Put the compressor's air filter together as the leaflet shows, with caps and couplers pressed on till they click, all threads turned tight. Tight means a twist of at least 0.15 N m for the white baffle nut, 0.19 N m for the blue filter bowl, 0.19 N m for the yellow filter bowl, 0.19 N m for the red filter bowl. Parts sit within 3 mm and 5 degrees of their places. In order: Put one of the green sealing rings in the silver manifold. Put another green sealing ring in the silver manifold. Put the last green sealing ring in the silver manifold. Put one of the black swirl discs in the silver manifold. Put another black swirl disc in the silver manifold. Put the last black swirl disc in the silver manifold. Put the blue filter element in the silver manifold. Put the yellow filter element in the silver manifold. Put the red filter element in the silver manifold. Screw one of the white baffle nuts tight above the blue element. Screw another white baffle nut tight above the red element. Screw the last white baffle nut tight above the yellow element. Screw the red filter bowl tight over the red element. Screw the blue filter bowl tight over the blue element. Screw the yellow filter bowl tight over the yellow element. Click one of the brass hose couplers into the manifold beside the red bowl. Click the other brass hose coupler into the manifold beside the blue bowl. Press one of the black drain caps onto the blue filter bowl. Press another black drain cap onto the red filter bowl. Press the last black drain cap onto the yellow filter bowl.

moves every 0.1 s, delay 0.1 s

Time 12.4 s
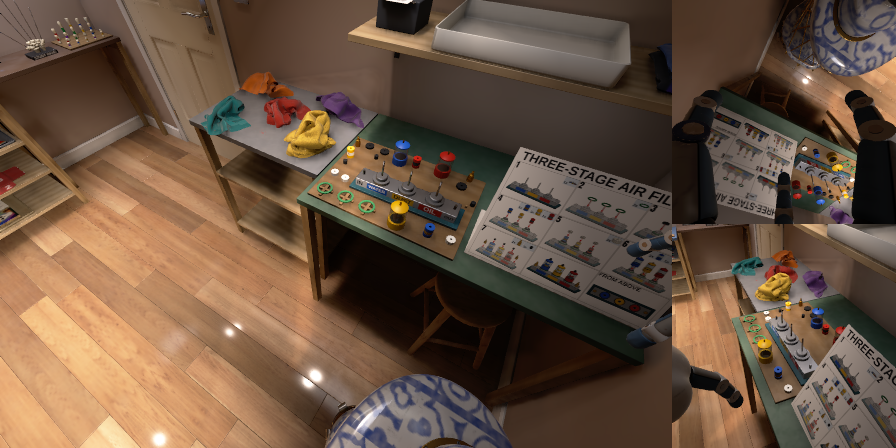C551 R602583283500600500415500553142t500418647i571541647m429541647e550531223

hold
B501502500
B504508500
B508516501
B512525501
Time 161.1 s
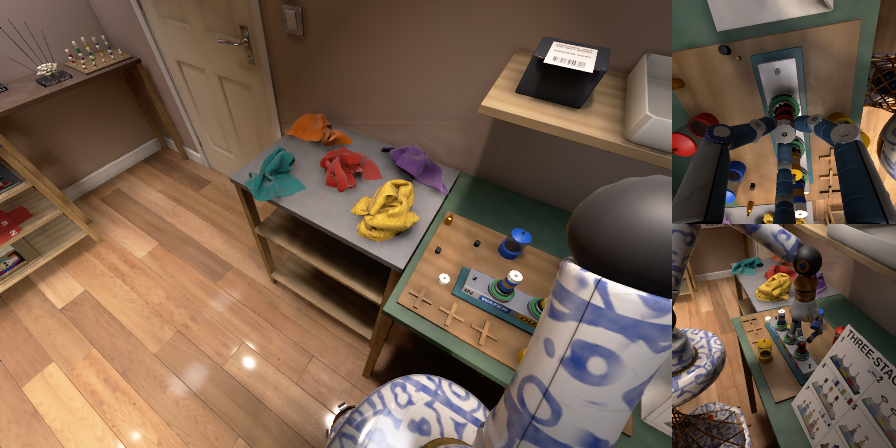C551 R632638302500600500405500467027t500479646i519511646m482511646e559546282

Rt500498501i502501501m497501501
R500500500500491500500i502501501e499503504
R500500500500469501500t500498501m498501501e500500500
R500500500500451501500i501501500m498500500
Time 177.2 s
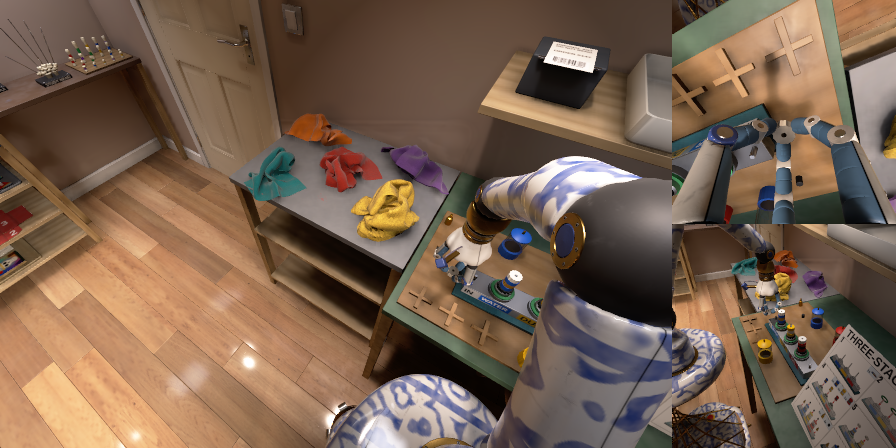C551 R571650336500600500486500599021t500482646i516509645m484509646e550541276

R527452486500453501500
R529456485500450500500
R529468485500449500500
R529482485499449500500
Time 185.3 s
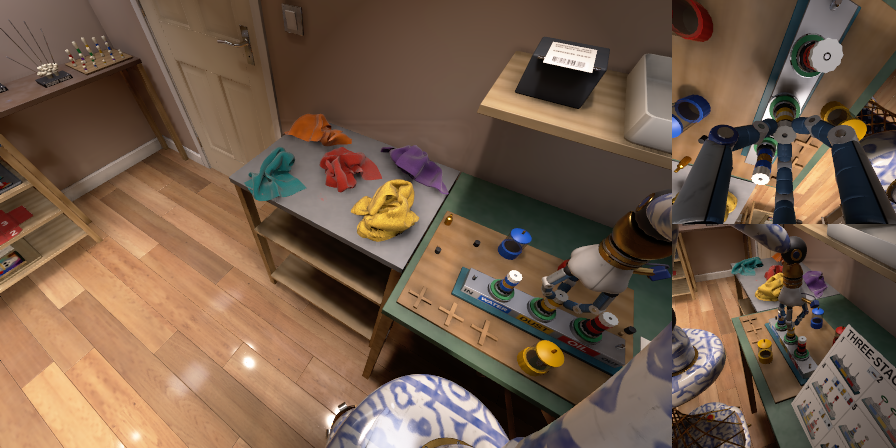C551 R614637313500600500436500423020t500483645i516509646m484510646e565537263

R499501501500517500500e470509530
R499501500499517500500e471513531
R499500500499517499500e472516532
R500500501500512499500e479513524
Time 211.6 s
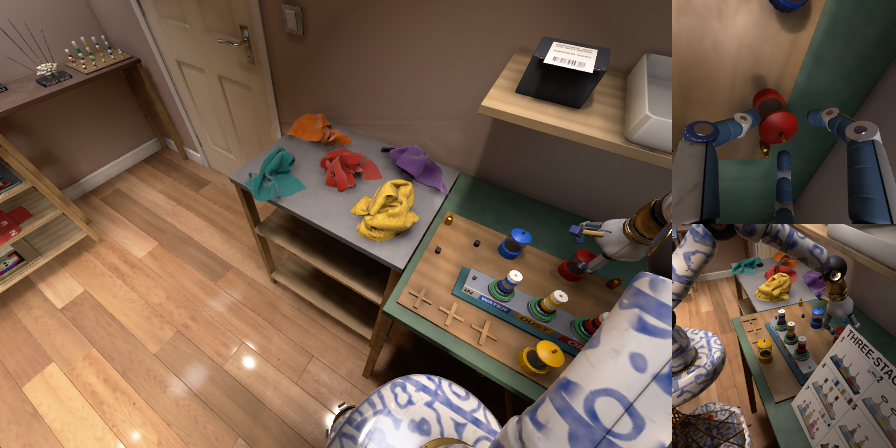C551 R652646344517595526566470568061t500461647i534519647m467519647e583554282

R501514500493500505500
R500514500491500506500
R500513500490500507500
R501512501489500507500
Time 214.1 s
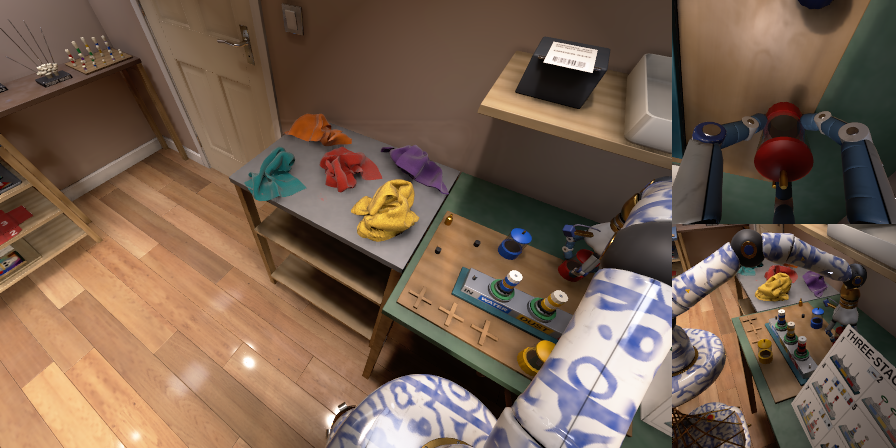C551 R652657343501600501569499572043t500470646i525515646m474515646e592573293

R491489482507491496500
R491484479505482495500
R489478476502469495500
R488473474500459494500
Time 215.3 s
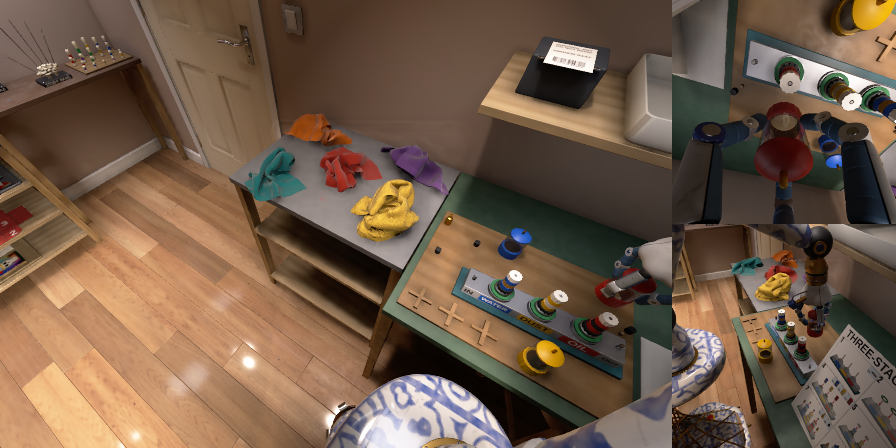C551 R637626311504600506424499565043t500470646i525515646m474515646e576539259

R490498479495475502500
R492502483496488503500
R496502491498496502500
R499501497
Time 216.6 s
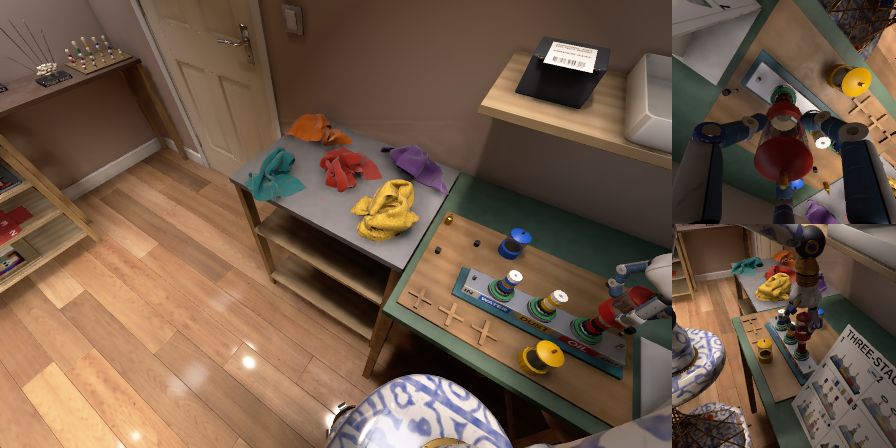C551 R633626302500600500407500538043t500470646i525514646m474515646e574537254

R500509498
R500517498500500499500
R500525499
R500527500
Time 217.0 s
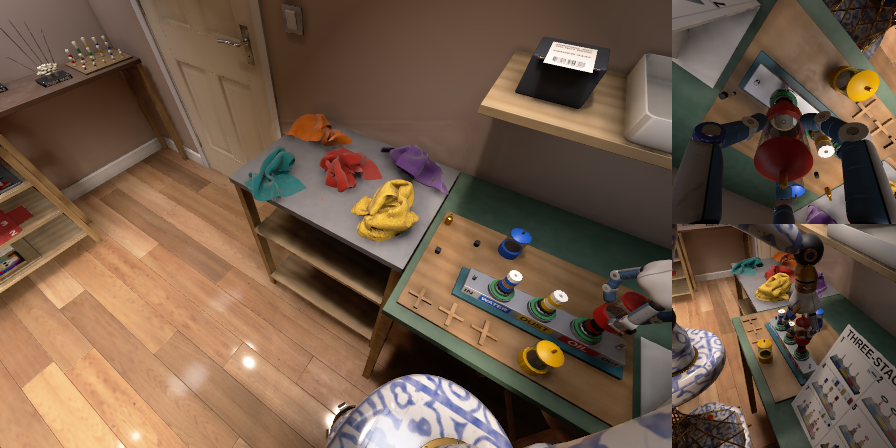C551 R633632301500600500407500538043t500470646i525514646m474515646e574537255

R500525500
R500518500
R499512500
R499507500
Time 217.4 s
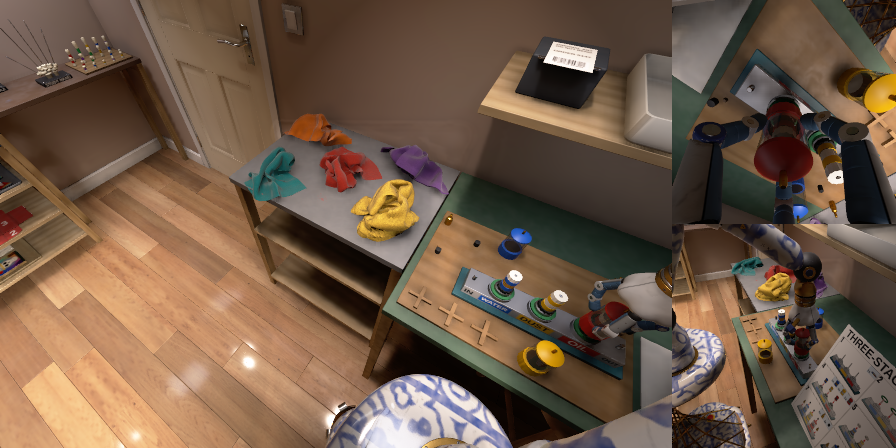C551 R633641301501600500407500538043t500470646i525514646m474515646e578539257

R500504500
hold
hold
hold
R500500500500523500500
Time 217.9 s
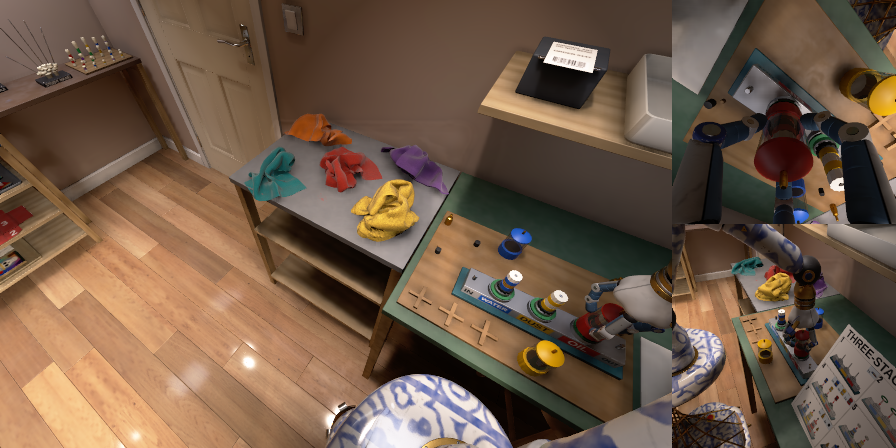C551 R633643301501600500407501538043t500470646i525514646m474515646e579540257

R499500500500547500500
R499500500499555500500
R499500500500556501500
R499499500500557501500e493501510
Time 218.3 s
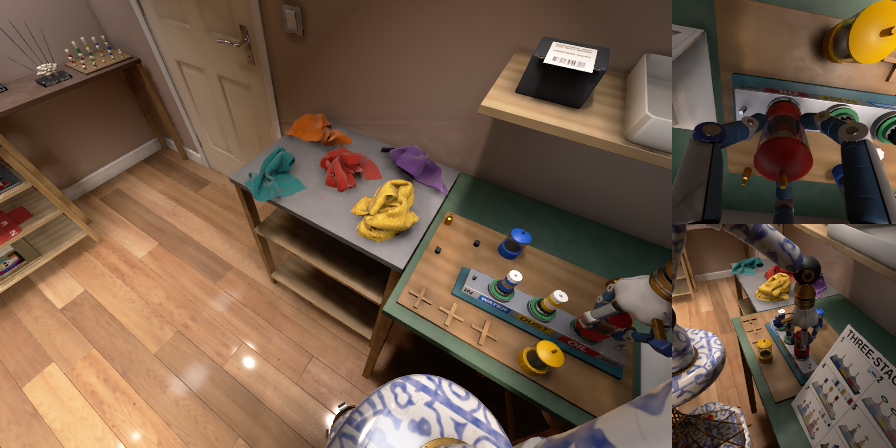C551 R633643301501600500450501586043t500470646i526514646m474515646e577540259

R499499500500556500500
R499499500499556500500i486492495m515489493
R499499500500556500500
R499499501500556500500
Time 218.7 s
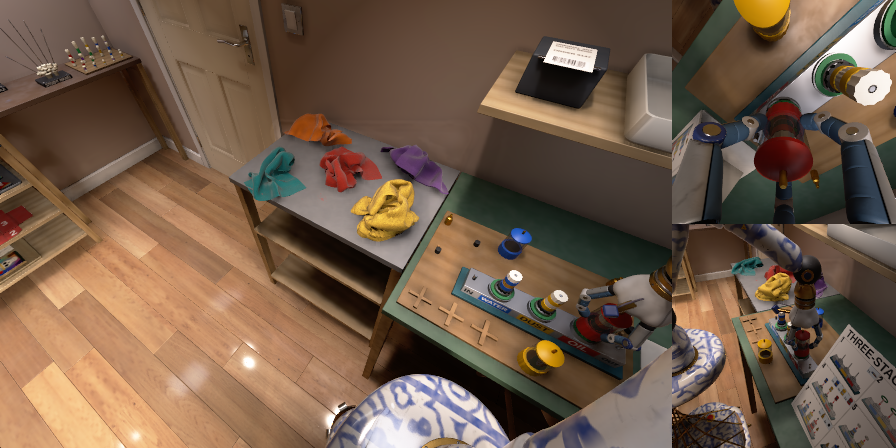C551 R632643301500600499533500594043t500470646i525514646m474515646e574540263

R499499500500556500500
R499499500500556500500
R499499500500555500500
R499499501500555500500
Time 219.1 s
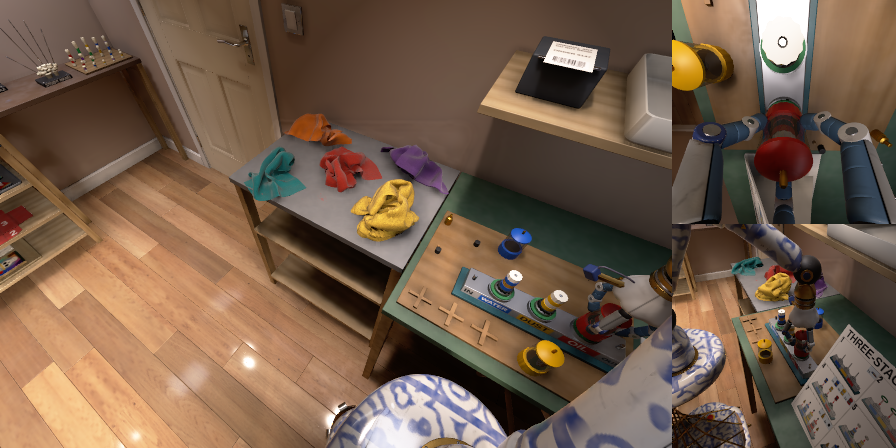C551 R632643302500600500593500538043t500470646i525514646m474515646e572540266

R499499501500556500500
R499499500500556500500
R500499500500556500500
R500499500500556500500
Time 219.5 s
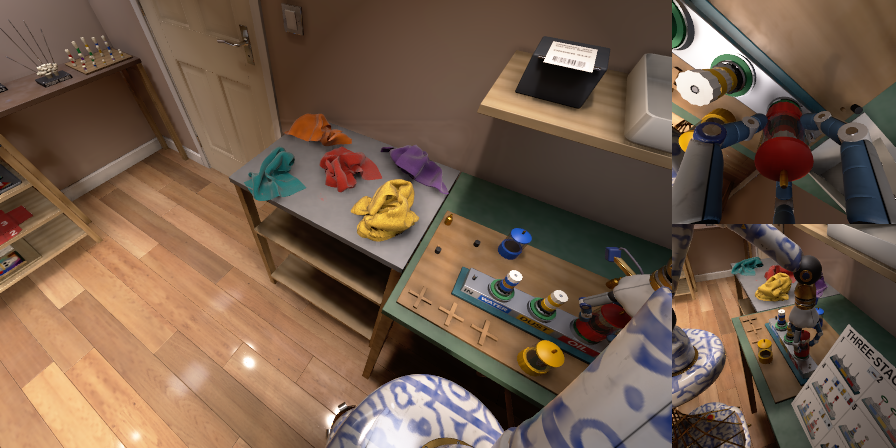C551 R632643302500600500589500455043t500471646i526514646m474515646e570541270

R499499501500556500500
R499499500500556500500
R499499500500556500500
R500499500500555499500
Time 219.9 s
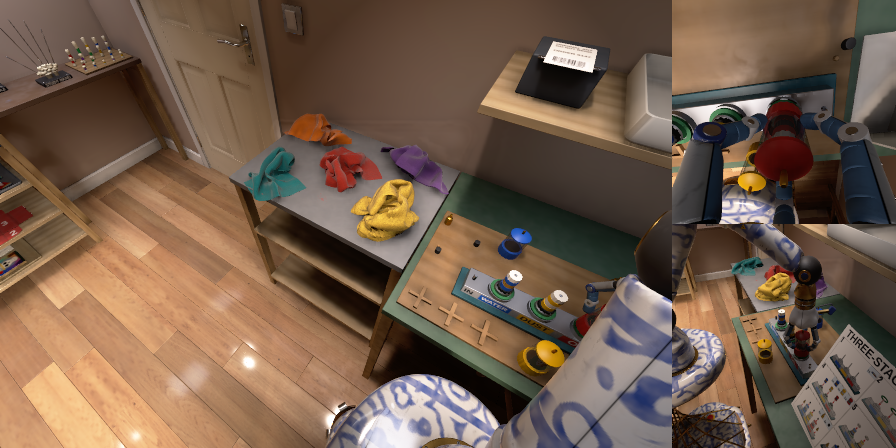C551 R632643302500600500525501403043t500471646i526514646m475515646e567543274

R500499500500555499500
R500499500500556500500
R500499500500552500500i485493494m515488493e490509517
R500499500500532500500
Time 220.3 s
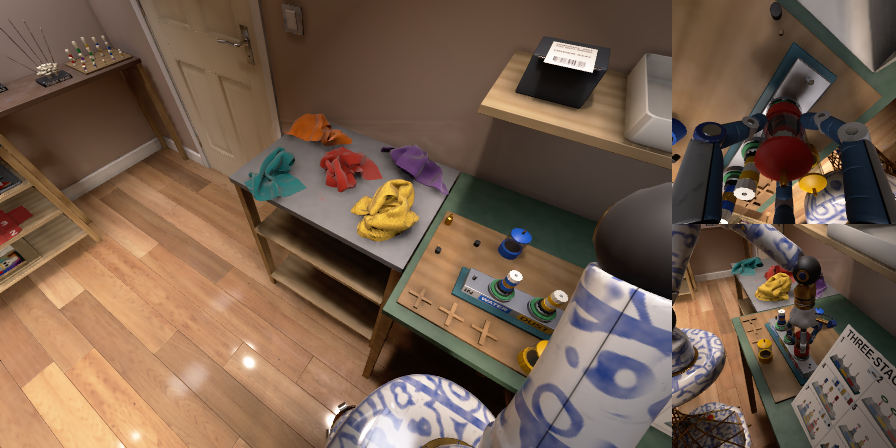C551 R632643302500600501445500417043t500470646i526514646m474515646e563545280

R500499500500512500500
hold
hold
Rt500509497i489494496m511491495
Rt500503499i496498499m504497499
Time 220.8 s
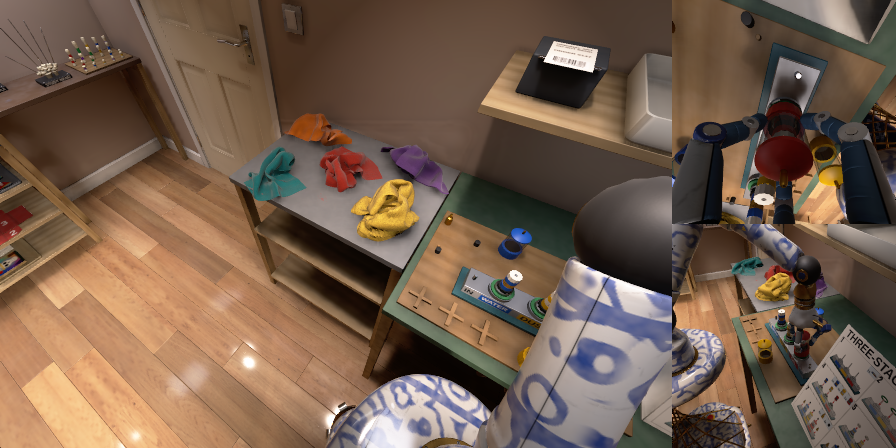C551 R632643302500600500430500429043t500470646i526514646m474515646e561547283

Rt500499500i501500500m499500500
Rt500499500i501501500m499501500
Rt500498500i501501500m499501500
Rt500498500i502501500m498501500
Rt500496500i504502500m496502500
Rt500496500i504502500
Ri503502500
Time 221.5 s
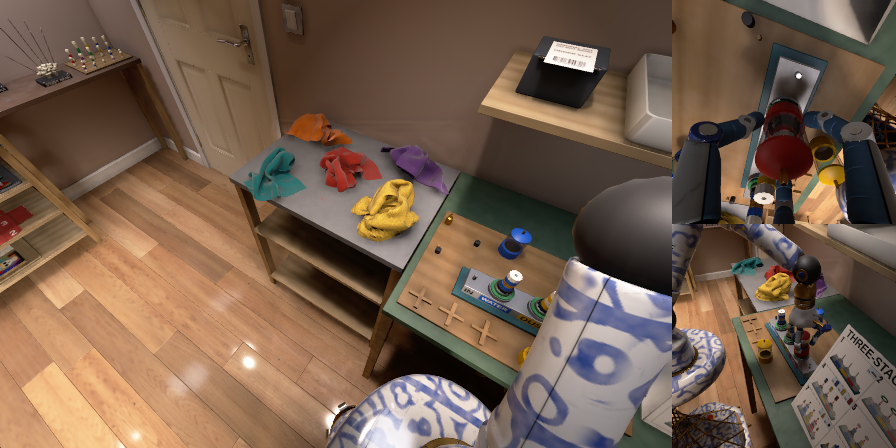C551 R633643302500600501430500429053t500466646i530517647m470517647e561546283

hold
R500497500
R499484500m499500500
R499472500499496500500
R499479500499476500500
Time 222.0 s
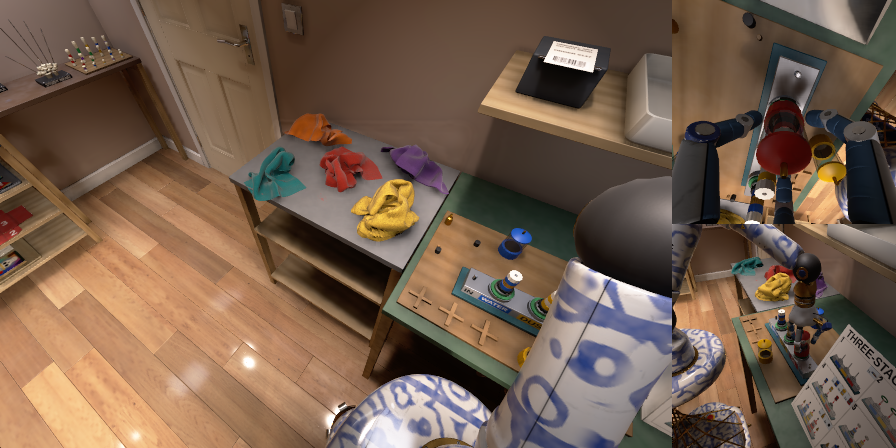C551 R632640301500600501430500429057t500464646i532518647m469518647e561545282

R500493501500455500500
R501499501500446501500
R500499500500444501500
R500500500500444500500
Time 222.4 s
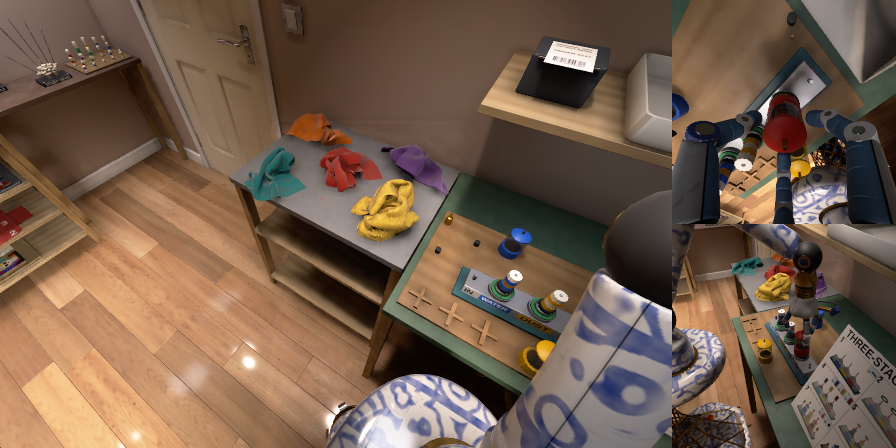C551 R632635302500600500479500402057t500464646i532518647m468518647e562542276

R500500500500444500500
R500500500500444501500
R500500500500444501500
R500500500500444500500
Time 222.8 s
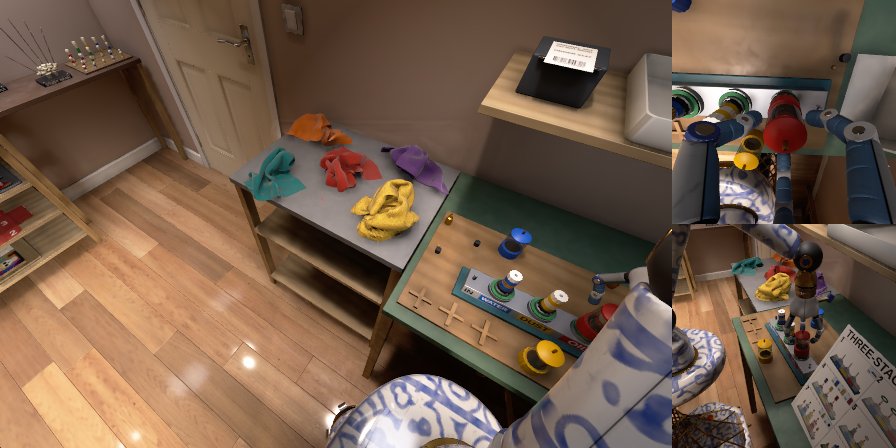C551 R632635302500600500560500420057t500464646i532518647m468518647e565540270

R500500500500444500500
R500500500500444500500
R500500500501444501500
R500500499500445501500
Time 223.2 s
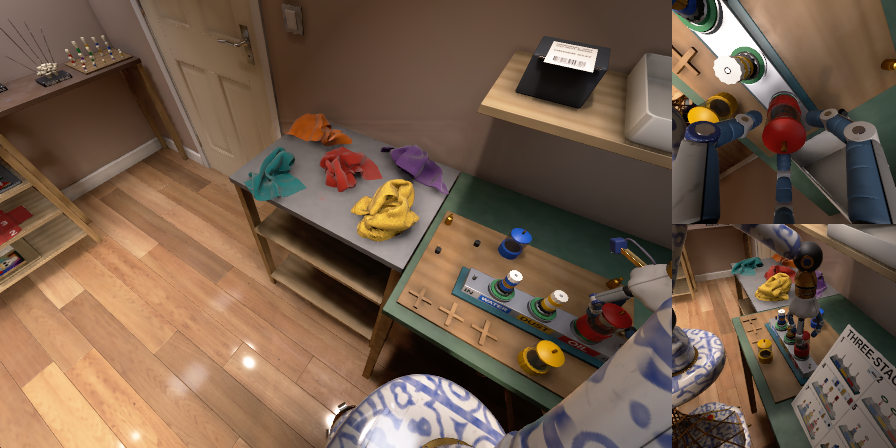C551 R632635302501600500600499493057t500464646i532518647m468518647e568539266

R500500499500444500500
R500500500500444500500
R500499500500444500500
R500499500500444500500
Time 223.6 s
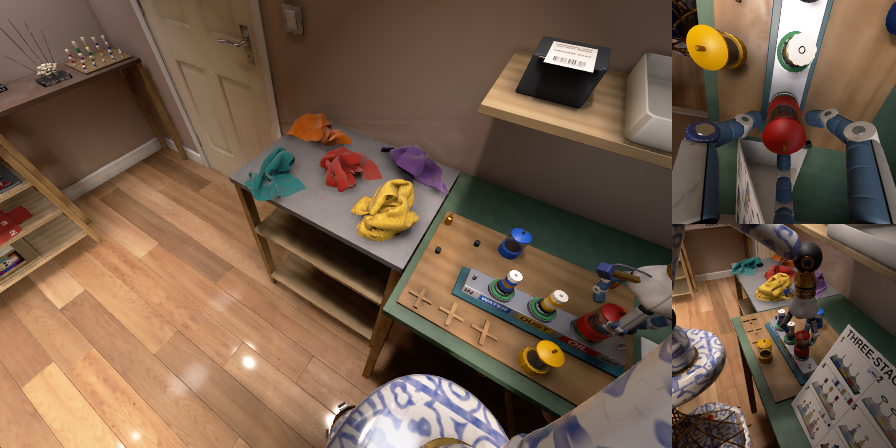C551 R632635301500600500571500571057t500464646i532518647m468518647e570538263

R500500500500444501500e503500498
R501501500500444501500
R500501500500444500500
R500500499501444500500
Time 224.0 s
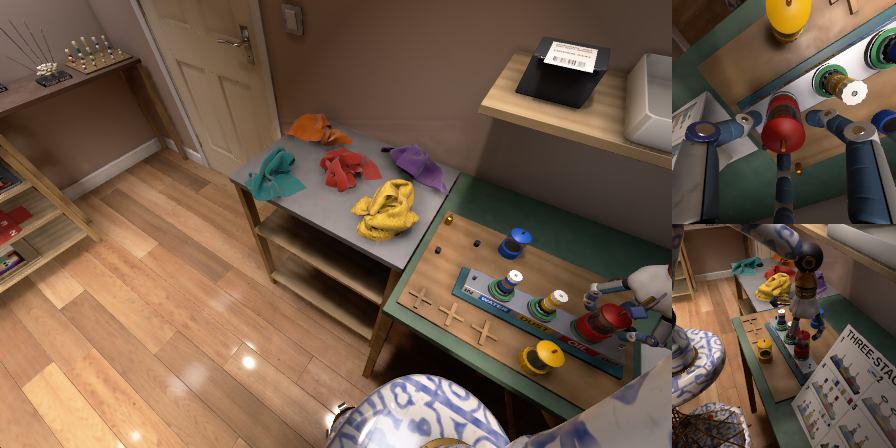C551 R633635301500600500494500600057t500464646i532518647m468518647e572538261

R500499500501444500500
R501500500500444500500
R500500500500444500500
R500500500500445500500
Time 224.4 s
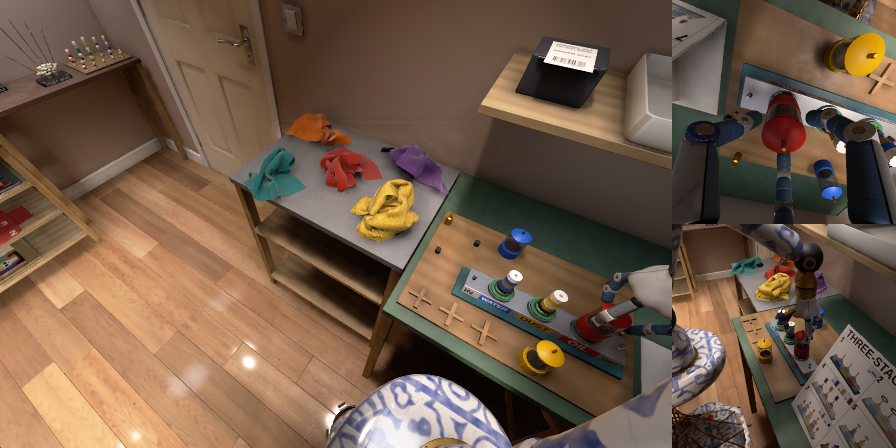C551 R633635301500600500420500560057t500464646i532518647m468518647e574538259

R500500500501448500500t500502500i497499500m502499500
R500500499501467500500t500504500i496498500m504498500
Rt500504500i496498500m504498500
R500500500t500504500i496497500m504498500
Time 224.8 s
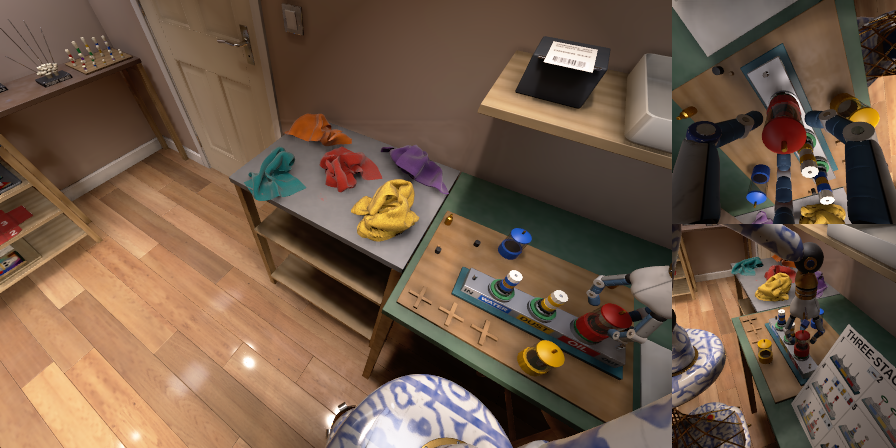C551 R633635301500600500400500494054t500465646i530517647m469517647e575538256

Rt500501500i498499500m502499500
Rt500505499i493496498m507496498
Rt500511497i486492495m514492495
Rt500514495i482490492m518490492
R500500500500504500500m517490493
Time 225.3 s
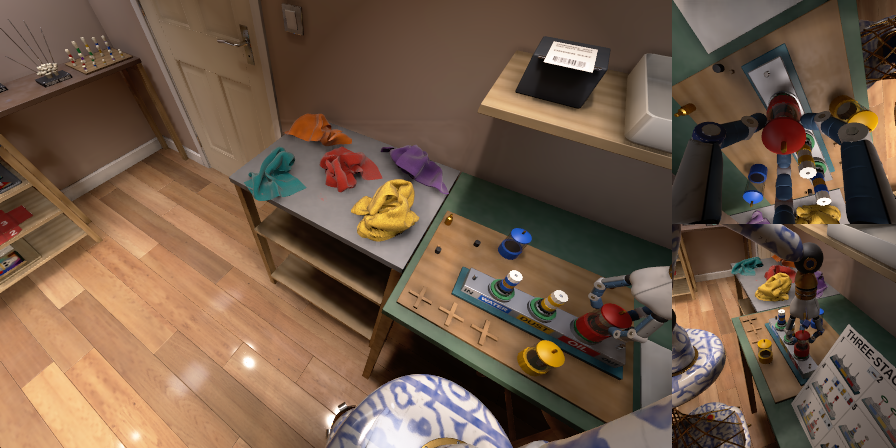C551 R633635301500600500400500494044t500470646i525515646m474515646e576538256

R500499500500523500500
R500499500499545500500
R500499501499554500500
R500499501500555500500
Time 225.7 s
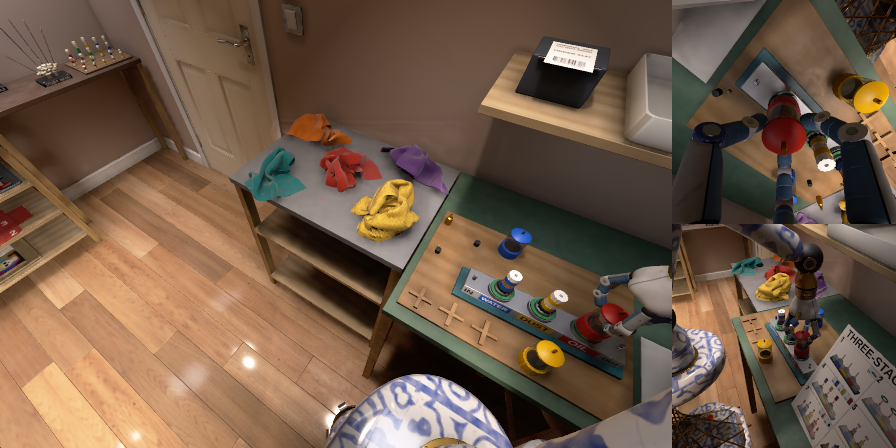C551 R633635301500600500408500538043t500470646i525514646m475515646e575538257

R500499500500556500500
R500499500500556500500
R500499500499556500500
R499499500499556500500
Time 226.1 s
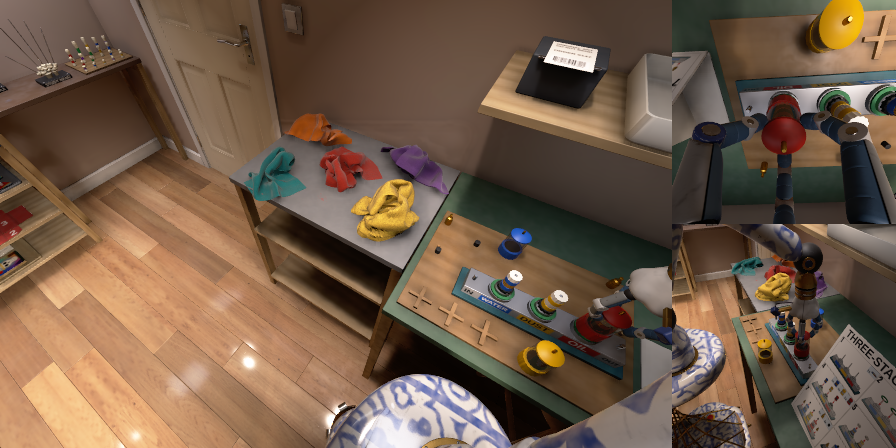C551 R633635301500600500468500595043t500470646i526514646m475515646e573538259

R499499500500556500500
R500498500500556500500
R500498500500556500500e494501509
R499499500500556500500i483492493m515489493
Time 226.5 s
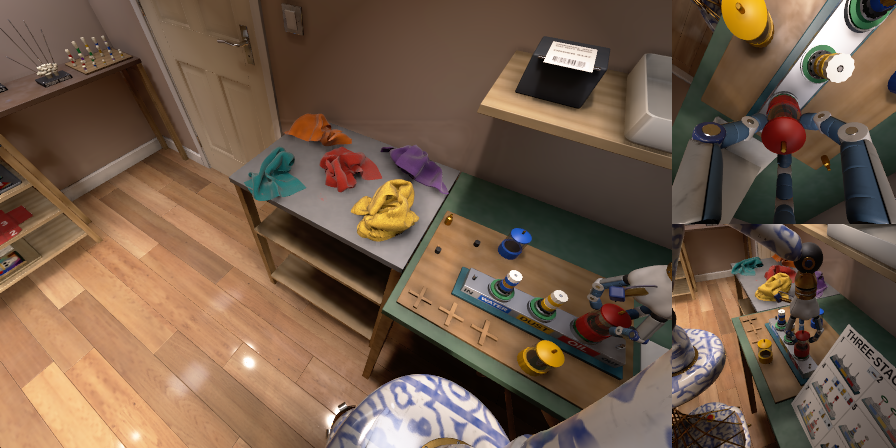C551 R633635301500600500550500586043t500470646i526514646m475515646e571538262

R499498500500556500500
R499498500500557500500
R499498500500556500500
R499498500500556500500
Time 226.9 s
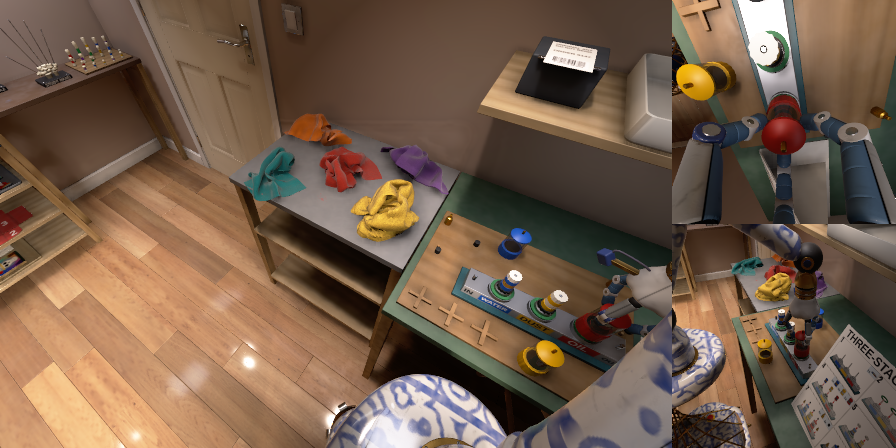C551 R632635301500600500598500519043t500470646i525515646m474515646e569539265

R499498500500556500500
R499498500500556500500
R499498500500556500500
R499498500500556500500
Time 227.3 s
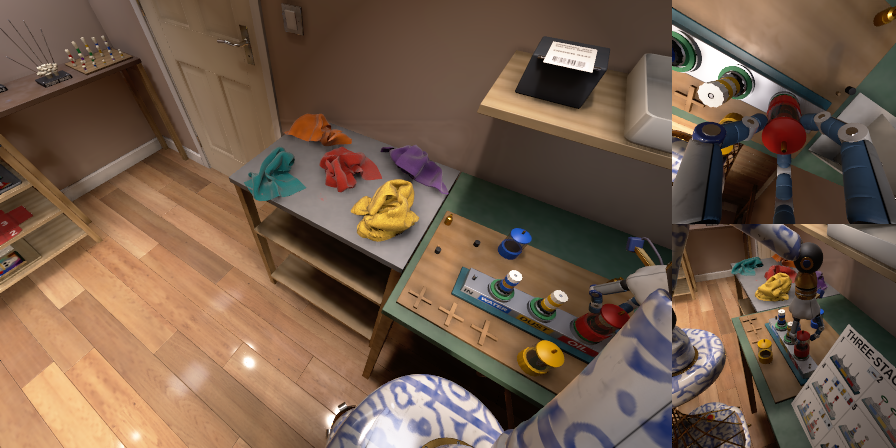C551 R632635301500600500579500438043t500470646i525515646m474515646e566540269

R499498500500556499500
R499498500500556499500
R499498500500556500500
R499498500500556500500e491506515
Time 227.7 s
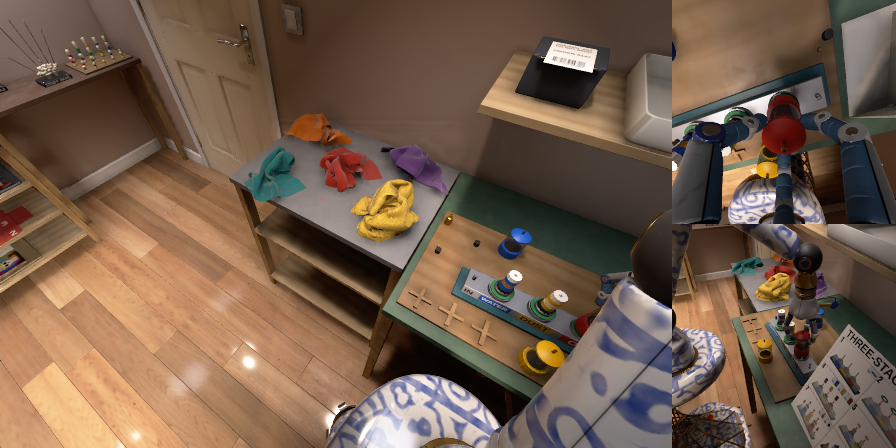C551 R632635301500600500505500400043t500470646i525515646m475515646e564541273

R499498500500556500500
R499498500500552499500
R499498500500532499500
R499498500500511500500
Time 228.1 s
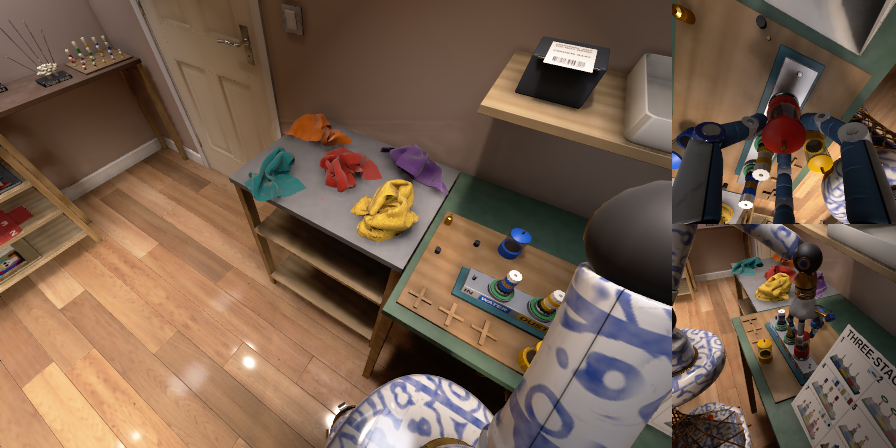C551 R632636301500600500433500425043t500470646i526514646m475515646e560544279

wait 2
Rt500506498i491496497m507494497
Rt500501500i499500500m500500501
Rt500499500i501500500m499500500
Rt500499500i501501500m499501500
